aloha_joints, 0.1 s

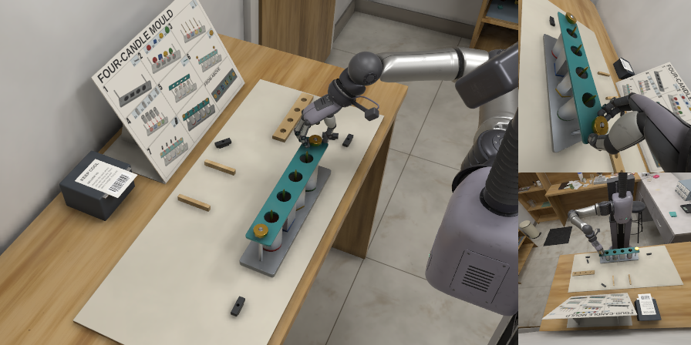R joints 100 86 87 123 -88 -59 3, 437 -221 121, -1 -1 -100, 83 56 -2, 30, tips 11 18 104, 20 60 105, 4 61 105, -9 36 47. Torso joints 691. Base. Camera 123 739 1063, 30 -63 -72, -90 -43 0
[1.739, 1.500, 1.518, 2.144, -1.531, -1.032, 0.056, 0.38, 0.011, 0.018, 0.104, 0.020, 0.060, 0.105, 0.004, 0.061, 0.105, -0.009, 0.036, 0.047, 0.691, 0.000, 0.000, 0.000]

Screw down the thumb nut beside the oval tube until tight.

[1.725, 1.394, 1.512, 1.896, -1.087, -1.166, -0.764, 0.40, 0.012, 0.017, 0.104, 0.020, 0.061, 0.105, 0.005, 0.062, 0.105, -0.009, 0.035, 0.051, 0.691, 0.000, 0.000, -0.001]
